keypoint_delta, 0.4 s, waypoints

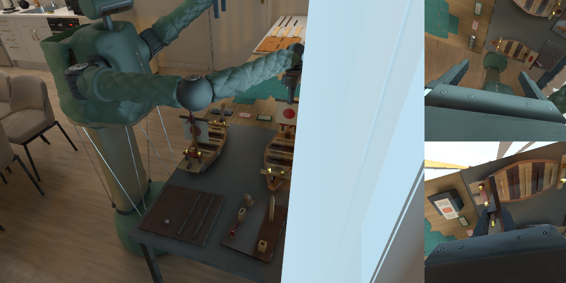R 303 639 1165, -1 100 -1, -38 -1 -93, 27. L 13 284 1346, 0 100 0, -26 0 -96, 110. Camera 907, -5 58 81, 100 8 0

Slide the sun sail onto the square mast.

R500500500505500512495499487 L500500500
